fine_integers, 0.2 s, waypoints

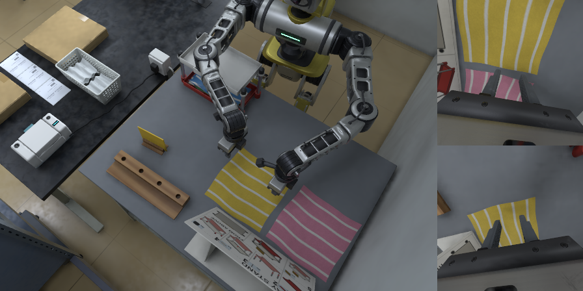R 542 -10 128, -1 -1 -100, -99 17 1, 39. L 583 197 111, 0 0 -100, -99 16 0, 41. Base. Camera 1036 213 1236, -39 -22 -89, -48 88 -1
54183,-1015,12773,20134,-23925,70,3940,58317,19702,11090,20338,-23873,-20,4064,0,0,0

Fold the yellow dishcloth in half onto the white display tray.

56145,-342,9277,20531,-24229,-546,3941,59344,19515,8470,20623,-23636,-31,4064,-3,1,-1
